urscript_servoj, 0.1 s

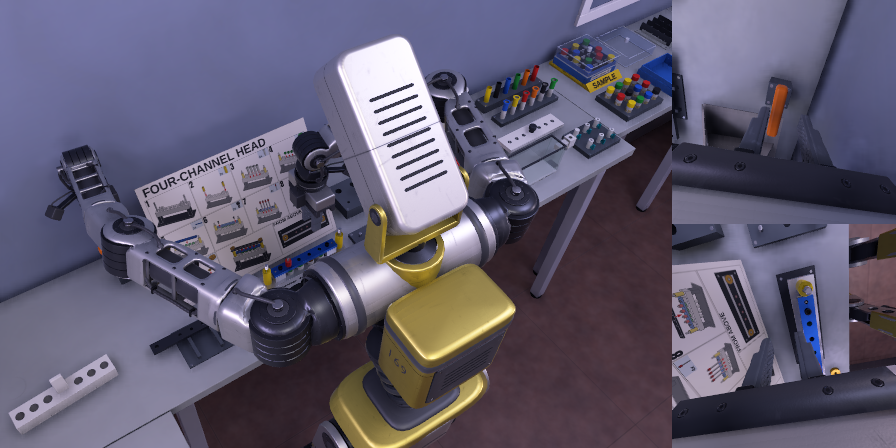R joints 95 21 -103 105 -89 78 -8, 388 -34 173, 0 0 -100, -100 -3 0, 27. L joints 88 30 -105 34 103 -79 -85, 602 358 152, 0 0 -100, 100 3 0, 36. Torso joints 470. Base. Camera -383 428 1216, 54 -37 -76, -53 -84 3
servoj([1.6544, 0.3653, -1.8020, 1.8290, -1.5495, 1.3598, -0.1463]) # right
rq_move(192) # right
servoj([1.5361, 0.5214, -1.8389, 0.5918, 1.7933, -1.3868, -1.4857]) # left
rq_move(171) # left
set_torso([0.470])
set_base([0.000, 0.000, 0.0000])

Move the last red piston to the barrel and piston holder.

servoj([1.6832, 0.2343, -1.7866, 1.8110, -1.5103, 1.3615, -0.0407]) # right
servoj([1.5460, 0.5257, -1.8394, 0.6002, 1.7929, -1.3941, -1.4814]) # left
set_torso([0.465])
